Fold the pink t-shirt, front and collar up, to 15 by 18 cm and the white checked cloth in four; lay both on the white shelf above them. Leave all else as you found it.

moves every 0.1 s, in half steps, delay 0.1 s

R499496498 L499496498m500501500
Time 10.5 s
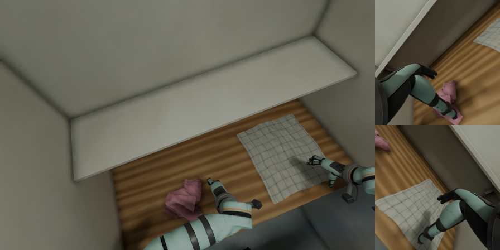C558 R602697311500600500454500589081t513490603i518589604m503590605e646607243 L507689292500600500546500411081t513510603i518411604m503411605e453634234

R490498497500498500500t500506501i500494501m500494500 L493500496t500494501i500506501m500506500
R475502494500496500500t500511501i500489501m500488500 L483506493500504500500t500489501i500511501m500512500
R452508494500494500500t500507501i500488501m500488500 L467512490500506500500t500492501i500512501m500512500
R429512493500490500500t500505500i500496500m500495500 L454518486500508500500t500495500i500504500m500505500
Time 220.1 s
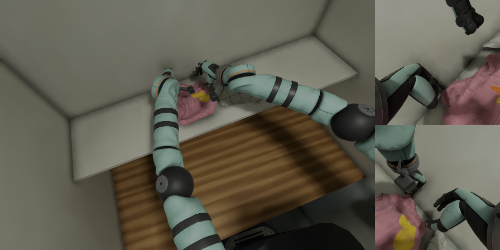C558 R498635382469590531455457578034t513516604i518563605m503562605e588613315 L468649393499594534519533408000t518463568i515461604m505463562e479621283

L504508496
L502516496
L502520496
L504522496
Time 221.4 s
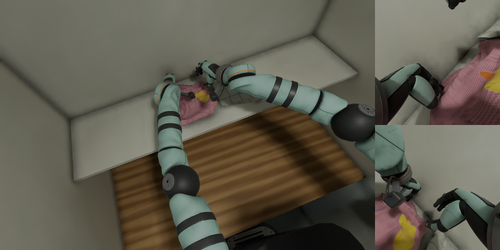C558 R498635382469590531455457578034t513516604i518563605m503562605e588613315 L468657394499594534519533408000t518463568i515460605m505463562e482623284

L506498485
L506498483
L508498481
L508498481
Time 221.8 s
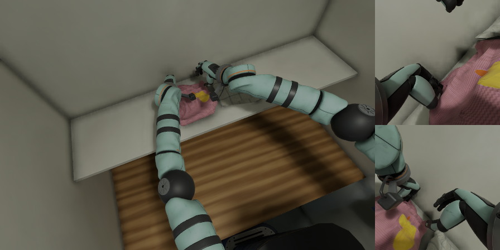C558 R498635382469590531455457578034t513516604i518563605m503562605e588613315 L468657391498594534519533408000t518463568i514458605m505463562e477627281

L510498481i500502499
L508498481
L508498481
L508498481i500502499
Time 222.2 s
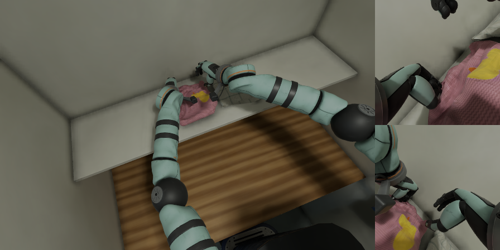C558 R498635382469590531455457578034t513516604i518563605m503562605e588613315 L469658388498594534519533408000t518463568i514459605m505463562e473630277

L508498483
L510498483
L510498483i500502500
L508498483500500498500
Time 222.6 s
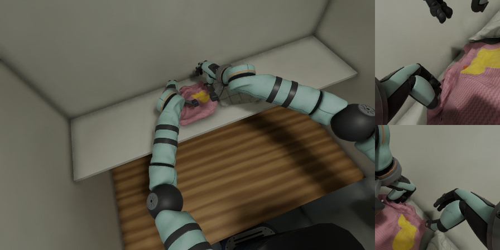C558 R498635382469590531455457578034t513516604i518563605m503562605e588613315 L471658385498594534519533408000t518463568i514460604m505463562e470633274

L507498487
L505498490500500500500
L505498492
Li500502499
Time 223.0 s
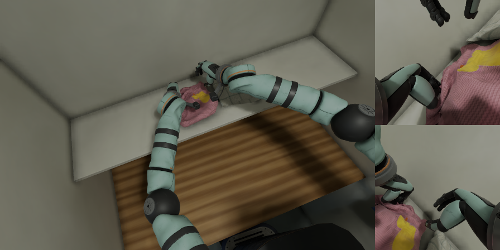C558 R498635382469590531455457578034t513516604i518563605m503562605e588613315 L472658382499594534519534408000t518463568i514460605m505463562e468634273

hold
hold
L502490500
L500482500i500502499
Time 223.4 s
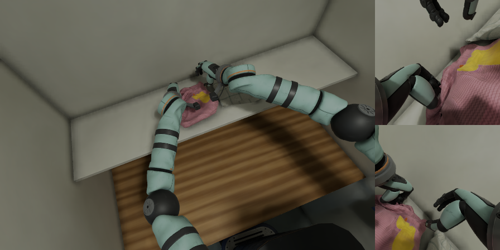C558 R498635382469590531455457578034t513516604i518563605m503562605e588613315 L472657382499594534519533408000t518463568i515461604m505463562e468634273

L500470502
L500460502
L500456500i500500501
L500454498500500502500
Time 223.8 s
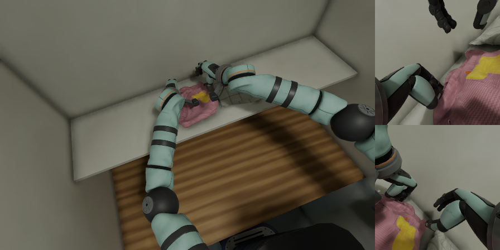C558 R498635382469590531455457578034t513516604i518563605m503562605e588613315 L471651383499594534519533408000t518463568i515462603m505463562e468630274

L498458496
L497460494502502500500i500498501
L495464489504504498500
L490466485504506498500
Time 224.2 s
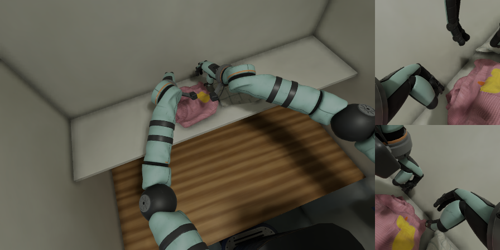C558 R498635382469590531455457578034t513516604i518563605m503562605e588613315 L470643383499594535518534408000t518463568i515461604m505463562e466627274

L486468478504506498500
L485470474506506499500
L485472472506506499500
L485474470504506498500
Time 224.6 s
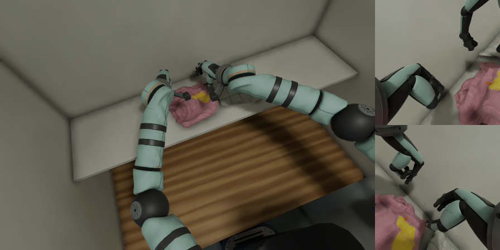C558 R498635382469590531455457578034t513516604i518563605m503562605e588613315 L466636378502592539514538409000t518463568i515460605m505463562e461627269

L488480477502504498500
L493486485
L499494492
L502496496
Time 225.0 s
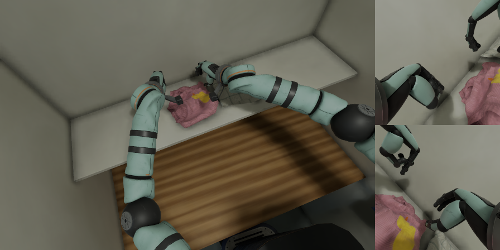C558 R498635382469590531455457578034t513516604i518563605m503562605e588613315 L463633374504592540513539409000t518463568i515460605m505463562e458627266

hold
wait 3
L504498498
L504498500
hold
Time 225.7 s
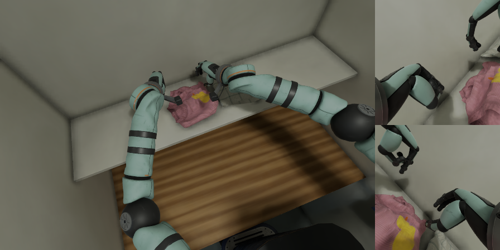C558 R498635382469590531455457578034t513516604i518563605m503562605e588613315 L463633374504592540513539409000t518463568i515460605m505463562e458627266

hold
hold
Rt504502501i500503500m500501501
Rt523513499i501516499m500510502
Rt540531488i502535493m500529502
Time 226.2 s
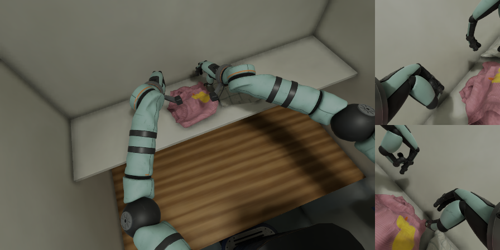C558 R498635382469590531455457578035t516517605i518565605m503563605e588613315 L463633375504592540513539409000t518463568i515460605m505463562e458627266

Rt539547474i504549480m500553489
Rt518553463m501551481
Rt495544467m501530485
Rt488526481m500511492
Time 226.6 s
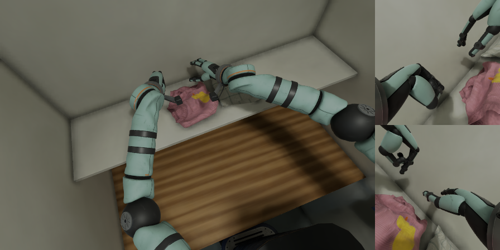C558 R498635382469590531455457578031t558575570i522616587m504622593e588613315 L463633375504592540513539409000t518463568i515460605m505463562e458627266

Rt493510492i500504495m500507493
Rt494504498i500504495
Rt496502500 Lt501498501i499495501m500500501
Lt511488505i498474504m500501513
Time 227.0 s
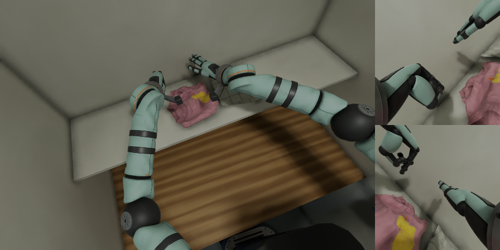C558 R498635382469590531455457578025t549586562i522620582m504628586e588613315 L463633375504592540513539409000t518463568i515460605m505463562e458627266

Lt522476506i501446496m498476538
Lt526467501i503432481m498431536
Lt519464492i507445473m499415511
Lt509471487i508471479m501436488
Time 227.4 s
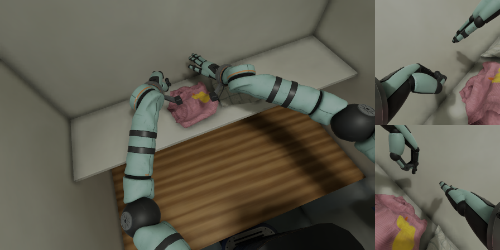C558 R498635382469590531455457578025t547587563i522620581m504629586e588613315 L463633375504592540513539409014t543436575i515398598m502421607e458627266

Li506489489
Lt500494493i503499498
Lt499500500i500514509m500507504
Lt502503502i498535512m500527510
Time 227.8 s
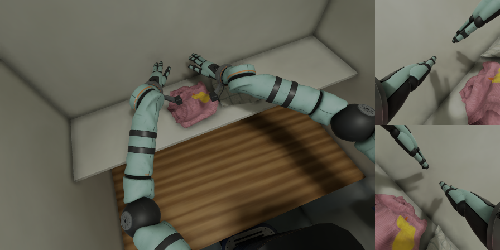C558 R498635382469590531455457578025t547587563i522620581m504629586e588613315 L463633375504592540513539409022t550414562i522381584m504376591e458627266

Lt504505504i497543505m500543506
Lt505504502i498533497m500541497
Lm500524494
Li500508496
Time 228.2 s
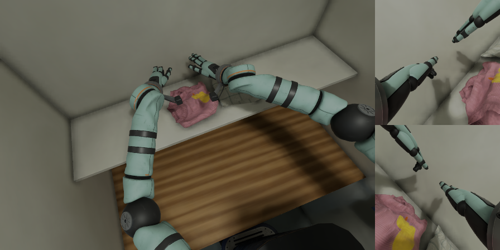C558 R498635382469590531455457578025t547587563i522620581m504629586e588613315 L463633375504592540513539409000t553418566i519427591m504423597e458627266

Lt501501501m500504498
Li500502499
R509498491500498500500 L504496498502502500500t500501501m500501499
R518502484500494498500
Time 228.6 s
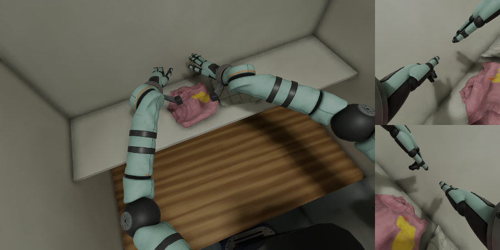C558 R498635382469590531455457578025t547587563i522620581m504629586e589614316 L463633375504592540512539409000t554419567i519432588m504429594e458627266

R531508473501490494500 L504496500
R542514462501486492500 L506498503
R547518455501482492500 L508500503500502500500
R545518454501482490500 L508500501
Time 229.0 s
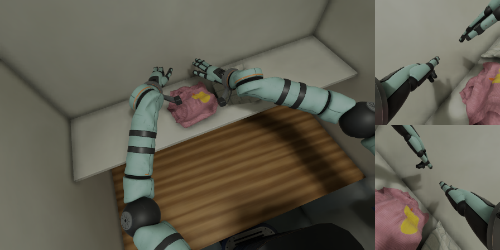C558 R506639375470591529444459572025t547587563i522620581m504629586e602619320 L463634376504591540511540409000t554420567i519432588m504429593e459627267

R537518456501480490500 L506500501500502500500
R529520457499480490500 L504500500
R524522460499478492500 L504502498500504502500
R520520460498476496500e536504506 L506504499498504502500
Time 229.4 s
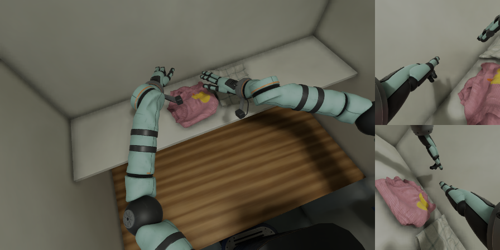C558 R512643366473593526433462564025t547587563i522620581m504629586e613622322 L464635376505592540510539409000t554420567i519432588m504429593e459627267

R518520462496476498500 L506504501498504502500
R518520464496474498500 L508504501498504504500
R514520465498474498500 L508506499496504504500
R509520467498476498500 L508510499496504502500
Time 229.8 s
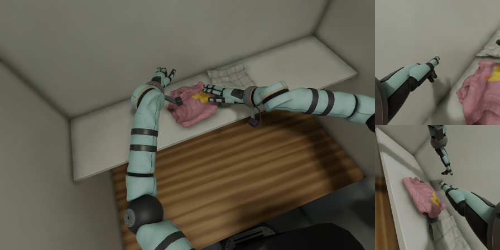C558 R515649357470594519420465548025t547587563i522620581m504629586e620624323 L465637377504593537506537407000t554420567i519432588m504429593e460627268

R505522472496476498500 L508512499496504502500
R498526478496474498500 L508516501498504502500
R486530480498476498500 L514526503498504502500
R468532477500478498500 L521542506
